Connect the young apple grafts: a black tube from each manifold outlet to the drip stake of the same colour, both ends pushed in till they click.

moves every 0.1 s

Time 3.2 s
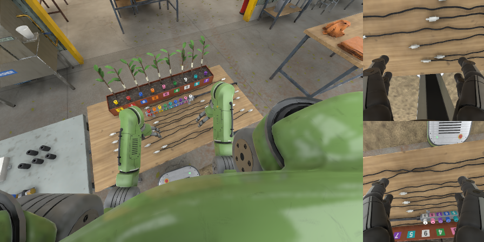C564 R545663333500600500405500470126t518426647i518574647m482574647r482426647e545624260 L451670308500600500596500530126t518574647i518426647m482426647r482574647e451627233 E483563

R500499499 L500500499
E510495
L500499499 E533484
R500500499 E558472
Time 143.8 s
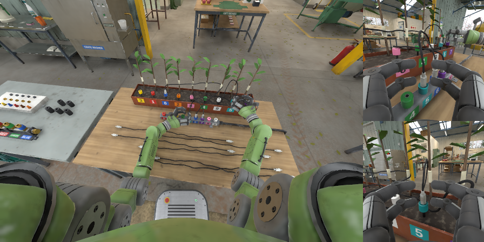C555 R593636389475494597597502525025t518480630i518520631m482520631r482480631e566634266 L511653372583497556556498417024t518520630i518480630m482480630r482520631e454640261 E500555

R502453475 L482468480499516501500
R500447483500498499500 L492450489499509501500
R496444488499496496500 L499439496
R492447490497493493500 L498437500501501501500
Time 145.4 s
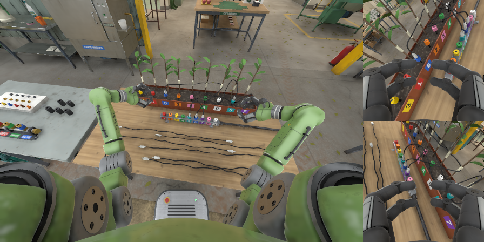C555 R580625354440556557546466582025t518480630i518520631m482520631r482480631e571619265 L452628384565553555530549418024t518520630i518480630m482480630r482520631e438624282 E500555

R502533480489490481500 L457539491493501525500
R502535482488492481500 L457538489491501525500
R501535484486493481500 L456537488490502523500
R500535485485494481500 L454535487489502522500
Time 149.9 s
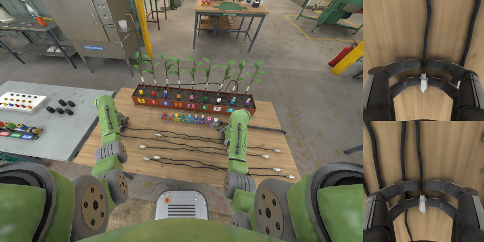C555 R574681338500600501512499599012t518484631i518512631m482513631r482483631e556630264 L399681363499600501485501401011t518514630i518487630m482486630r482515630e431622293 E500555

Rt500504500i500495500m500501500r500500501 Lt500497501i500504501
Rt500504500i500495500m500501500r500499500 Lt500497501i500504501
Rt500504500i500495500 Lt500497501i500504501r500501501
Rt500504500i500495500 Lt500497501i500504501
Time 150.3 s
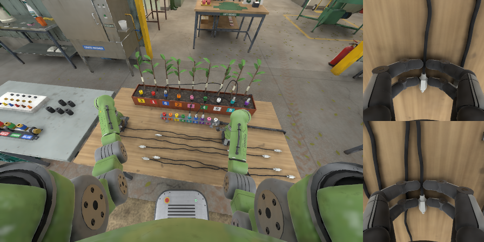C555 R574681338500600501512499599003t518488630i518507630m482513630r482483630e556631264 L399681363499600501485501401002t518510630i518492630m482485630r482515630e431622293 E500555

Ri500495500 Lt500497501i500504501
Rt500499500i500495500 Li500505500
Ri500495500 Lt500497500i500505500
Ri500495500 Lt500496498i500508496m500508497r500492497
Rt500505498i500493496m500493497r500507497 Lt500486490i500522483m500523485r500477485
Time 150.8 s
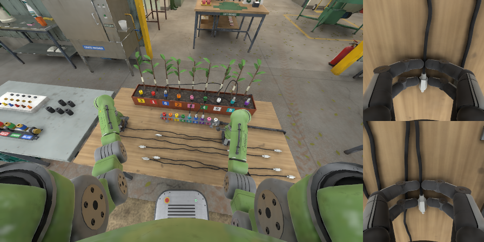C555 R574681338500600501512499599002t518487630i518504631m482513630r482482630e556630264 L399681363500600501485501401001t518509630i518493631m482485630r482515630e430622292 E500555

Rt500515491i500479484m500478486r500522487 Lt500478481i500532469m500533472r500467472
Rt500524482i500470469m500468472r500533474 Lt500476479i500534465m500534468r500466468
R500501498t500526480i500467464m500467468r500535470 L501501498t500477481i500533467m500534470r500467472
R500494498m500468470r500535471 L501493498i500533468m500534471r500468474
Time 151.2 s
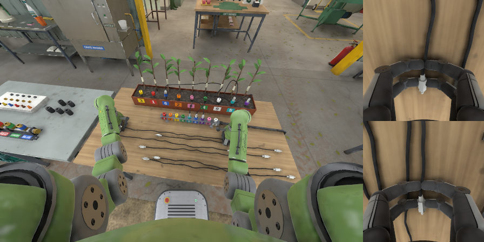C555 R574682338500600500512500599000t518490629i518504629m482508627r482484627e556630264 L399682362500600500485500401000t518507628i518494628m482487628r482511627e431622292 E500555

R500487499i500466465m500469472r500535473 L501486498t500477482i500534468m500535471
R500481499m500468472 L501480499t501477480i500536465m500536469r500466472
R500484498t500524480i500465464 L501483498
R500492498m500467471r500535472 L500491498t501476480i500536465m500536469
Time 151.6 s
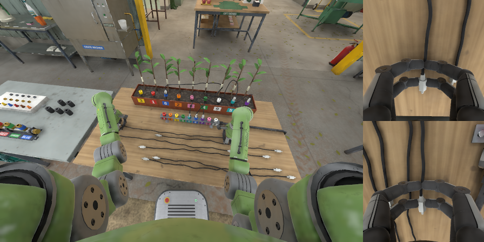C555 R574676337500600501512499599000t518491629i518504630m482509628r482485628e556628263 L399676362500600500485500401000t518507629i518494629m482487629r482511628e431621291 E500555

Rt500525479i500464462m500467470r500536471
R501499500m500466470 L500499500
Rt499525478i500463461m500465469r500537470
hold
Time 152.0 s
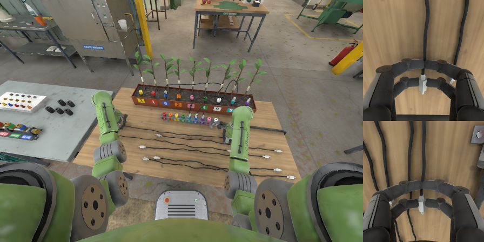C555 R574675337500600500512500599000t519492630i518504631m482509628r482485629e556628263 L399675362500600500485500401000t518507629i518495630m482488628r482510627e431620291 E500555

R499493498m500465468 L501490497
R496480498t499526476i500462459m500464467r500537468 L503475494
R494468504501501501500r500538468 L502469480500499499500
R494460512504502501500 L498476458500499499500
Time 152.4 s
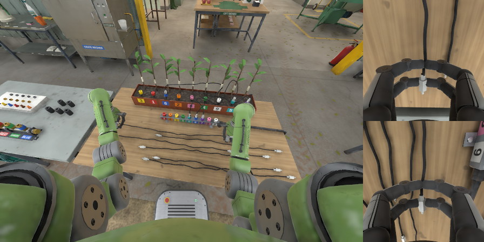C555 R573668337500600501513499599000t519492631i518504633m482509629r482485629e556624264 L400667358500600500485500401000t518506629i518495630m482488628r482510627e431619289 E500555

R495456520508505502500t500527474i500462456r500538467 L496484442501499499500
R495455525511508503500m500463466 L498488438503499498500
R497456528513510505500t500527474 L511489458507498495500
R498456529513510505500m500463465 L531488493513497490500
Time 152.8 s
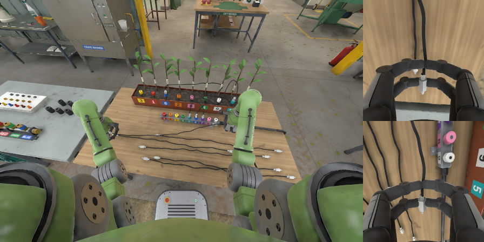C555 R571650348497599515523486596000t518492631i518505633m482509629r482486630e557617269 L400662338503600507487507401000t518506629i518495630m482488628r482510627e436623271 E500555

R497456530513510507500e505488515 L545485522517496485500
R494457529513509508500e504489515 L548482535517496483500
R489460529513508511500e505490514 L548480537515496482500
R483463529512507515500e505491513 L548476535514496481500
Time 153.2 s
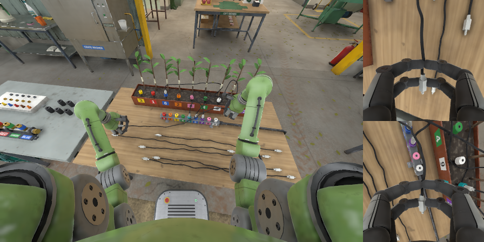C555 R567632361489593534538473588000t518492632i518504633m482509629r482485630e559612275 L419654350523593530497531405000t518506629i518495630m482488628r482510627e439623267 E500555

R479470527512505518500 L549473531513496480500t500476479
R477477526511504520500 L549470528512497479500
R476485525511503521500 L550468526511497477500
R477489526511502521500 L550466524510497476500
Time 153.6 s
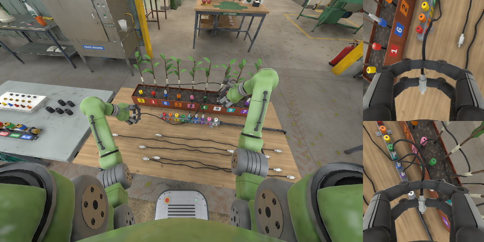C555 R557621374468581549552472581000t518492632i518504633m482509629r482485630e561610279 L440642363545577545513545411000t518506630i518494630m482488628r482510627e441623269 E500555

R480493526511502520500 L549465520509497475500t500476478i500535463
R484495527512503519500 L549463516507498474500
R488495528513505519500 L549462513506499472500
R493494529514507518500 L551462512504499472500
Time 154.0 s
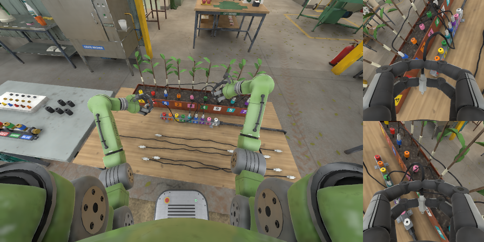C555 R550618386450561562562476574000t518492632i518505633m482509629r482486630e562614281 L461626370567552554532545417000t518507630i518494630m482488628r482510627e443623269 E500555

R497493529515508517500 L553464511501499472500
R499492529515509516500 L555467510499499472500
R499491526514510517500 L557473510497498472500
R498489523513510517500 L560480509495497472500
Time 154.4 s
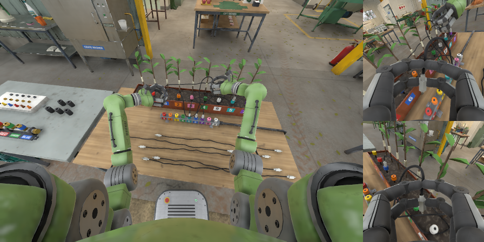C555 R548613399447535577576479561000t518492632i518505633m482509629r482486630e562619281 L484612375580524555548528417000t518507630i518494630m482488628r482510627e447624270 E500555

R494489517512509518500 L558495506494498474500
R487490511512508519500 L553518502494499477500
R484504506510506518500 L541540500495499483500
R486525503507505516500 L525556499496499489500
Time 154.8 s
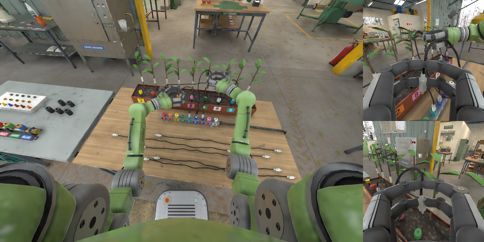C555 R544610405450509586586492550000t518492632i518505633m482509629r482486630e559625278 L505617377583503555555504417000t518507630i518494630m482488628r482510627e452629266 E500555

R491541502504503511500 L511562500
R496545501503502506500 L502561501499499498500
R500539500502502502500 L498553502500498499500
R501533499 L497542502500498500500
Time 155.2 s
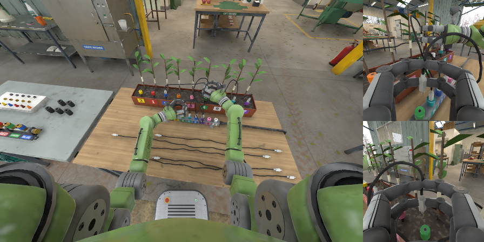C555 R542626406453500588588500547000t518492631i518505633m482509629r482486630e557632275 L508642378583499556556500417000t518507630i518494630m482488628r482510627e453635265 E500555

R501520499500501500500 L498527501500498501500
R500509499 L499512500
R500501499
hold
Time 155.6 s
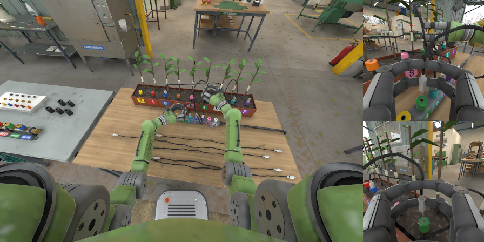C555 R543632406454499589589500546000t518492631i518505633m482509629r482486630e557633275 L508649379582500558558500418000t518507630i518494630m482488628r482510627e453636266 E500555

hold
hold
hold
L499499499
hold
hold
hold
hold
L499499499
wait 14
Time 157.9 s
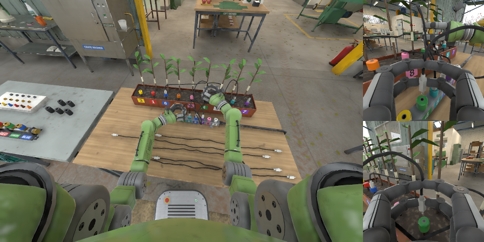C555 R543632406454500589589500546000t518492631i518505633m482509629r482486630e557633275 L507649378582500558558500418000t518507630i518494630m482488628r482510627e453636266 E500555

R501506500500500501500 L501506500500500499500
R502513501500500502500 L502512502
R502515500 L501514502
R500511500 L500510500501500500500
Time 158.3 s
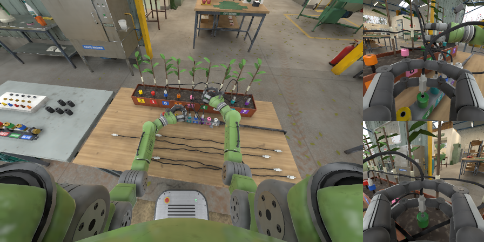C555 R543637407454499589589501546000t518492631i518505633m482509629r482486630e557634275 L508654379582500558558500418000t518507630i518494630m482488628r482510627e453636268 E500555

R499508499 L500508499
R499506498 L500507498
R500507498 L499507498
R500510498 L498510498
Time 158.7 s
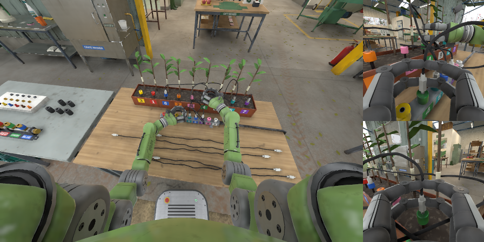C555 R543639407454498589589501546000t518492631i518505633m482508629r482486629e558634276 L508656380582499558558501418000t518507630i518494630m482488629r482510627e453637269 E500555

R500513499 L498513499499500500500
R500514499 L498514499
R500512499 L499512498
hold
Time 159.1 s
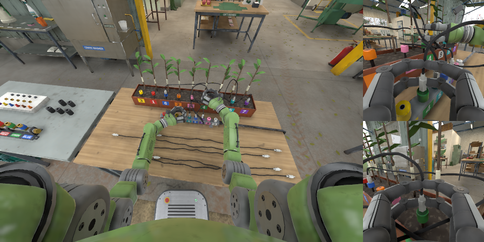C555 R544640408454497589589501546000t518492631i518505633m482508630r482486630e558635278 L508657381582498558558501418000t518507630i518494630m482488629r482510627e453637271 E500555

R500512499
hold
hold
R500517499 L499517498
R500521499 L498521498
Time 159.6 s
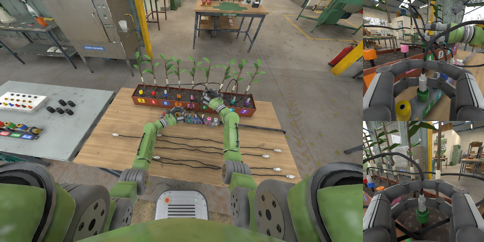C555 R544640408454497589589501546000t518492631i518505633m482508629r482486630e558635278 L508657381582498558558501418000t518507630i518494630m482488629r482511627e453637271 E500555

R500522499 L498521498
Lm500535468
Rr500538466
hold
hold
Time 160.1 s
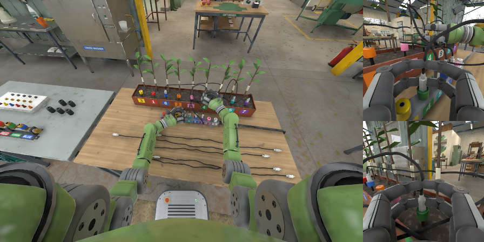C555 R544641409454497589589500546000t518492631i518505633m482508630r482486630e558635279 L508658381582498558558501418000t518507630i518494630m482488629r482511628e453637272 E500555

R500511500 L499511499
R499506500 L499506499
R499500500 L500500500
R499496500 L500496500
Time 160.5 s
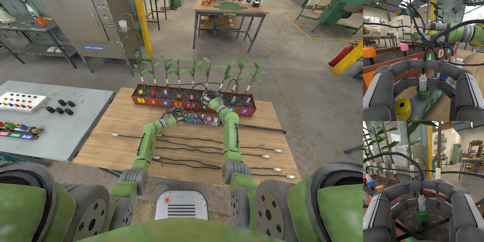C555 R543641407454499589589501546000t518492631i518505633m482508630r482486630e557635277 L507658380582499558558500418000t518507630i518494630m482488629r482511628e453637270 E500555

R499495500 L500495499
hold
hold
R500498499t500527475i500462457m500464466r500538467 L500498499t501476479i500535465m500535469
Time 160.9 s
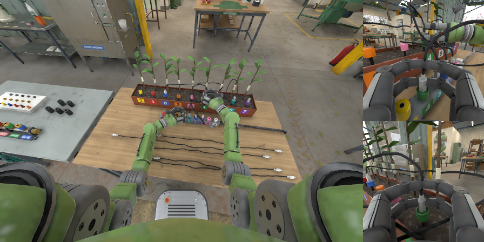C555 R543641406454500589589502546000t518492631i518505633m482508630r482486630e557634275 L507657379582500558558500418000t518507630i518494630m482488629r482510628e453637268 E500555

R500500499t500519483i500471470m500472477r500531477 L499500499t501483486i500527477m500528479r500474482
Rt500503494i500493490m500493494r500512493 Lt500499496i500506493m500509494r500492496
R499500499t501489499i500513497m500510500r500497500 Lt500512500i500488500m500494500r500507502
Rt501487500i500516498m500512501r500494500 L500501499t500513501i500484501m500491501r500510503
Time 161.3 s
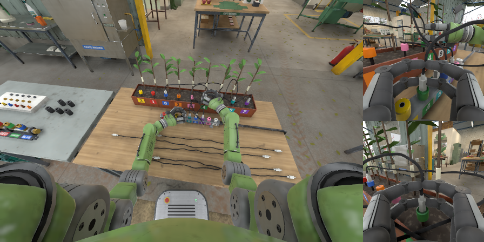C555 R543641407454499589589501546000t518490629i518507630m482510629r482485630e557635276 L507658379582499558558500418000t518510628i518493629m482487630r482512628e453637268 E500555

R500501500t500487502i500517500m500513502r500493501 Lt500514502i500482502m500491501r500511503
Rt500494501i500509501m500511502r500494501 Lt500506501i500490501m500494501r500507501
R500500499t500499500i500502501 Lt500501500i500498500m500499500r500502500
Rt500502500 Lt500498500r500499500
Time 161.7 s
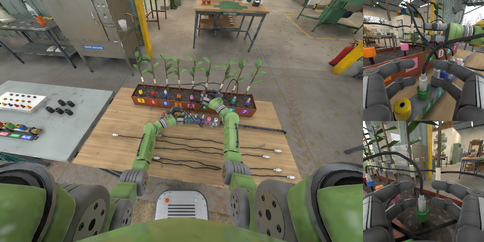C555 R543641407454499589589501546027t518478631i518521630m482523631r482478631e557635276 L507658379582499558558500418028t518522630i518478631m482479630r482522631e453637268 E500555

Rm500502500 Lm500501500
Rt500501500
Rm500499500
Rr500501500
R504497492m500498500 L494497496500502500500
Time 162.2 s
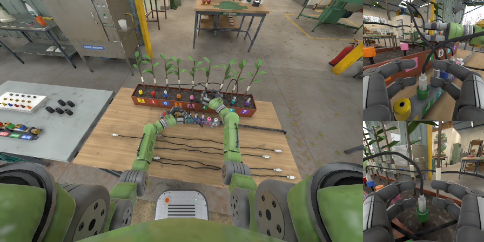C555 R543641407454499589589501546024t519480631i518520631m482523631r482478631e557635276 L507658379582499557557500418025t518520630i518479630m482480630r482520631e453637268 E500555

R511493479m500498500 L483494489501504499500
R514482470m500498500r500501500 L476485483501506499500
R511465469501499500500m500498500r500501500 L476473480500508500500
R509449476502498500500 L483460484500507501500
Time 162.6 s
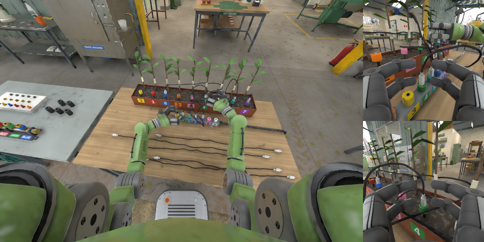C555 R548631396454499589589501546024t519480631i518520631m482521631r482479631e557636267 L498650372587499550550500413025t518520630i518479630m482480630r482520631e451637266 E500555

R509442486502499498500 L492452491
R519445491502501493500m500499500 L499446497500502500500
R533454491502502487500 L501445499
R547465488502503481500 L499444501501501503500
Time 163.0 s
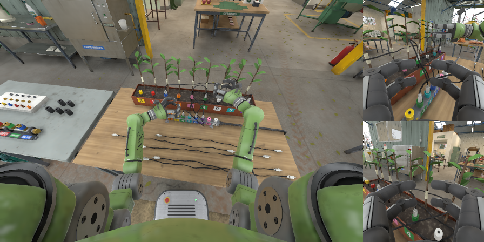C555 R559611392455502589588488545024t519480631i518520631m482520631r482480631e560632266 L498628371588500548548500412025t518520630i518479630m482480630r482520631e450634264 E500555

R554477485502504477500 L496445504502501507500
R557487482501505475500 L491453508503502512500
R557493482500504475500 L485470511504502518500
R557498482498504474500 L479487511503502521500
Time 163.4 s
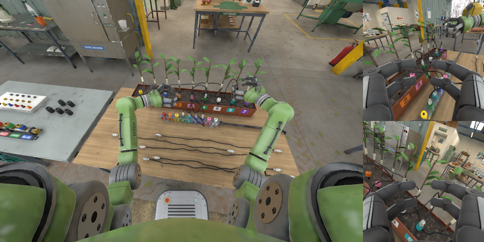C555 R583606385463516592581457540024t519480631i518520631m482520631r482480631e566628268 L493613375587516546544514411025t518520630i518479630m482480630r482520631e448627272 E500555

R557501481496504474500 L476500508502503522500
R557503480495504475500 L474509501502504522500
R556505479493503476500 L474514492502506523500
R554510478491502477500 L474518482501508522500
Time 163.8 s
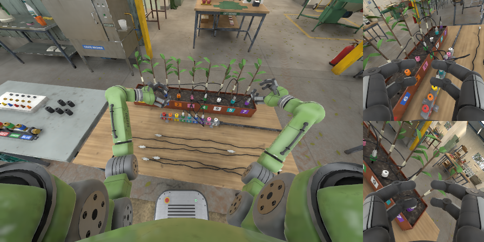C555 R607609376477534591563434541024t519480631i518520631m482520631r482480631e575624269 L482618374581542541531529409025t518520630i518479630m482480630r482520631e445622278 E500555

R552516476488501478500 L474521474501510521500
R547525475485501480500 L474524469500511520500
R542531474483500482500 L474526465500512520500
R536537473481499485500 L476529466499512520500
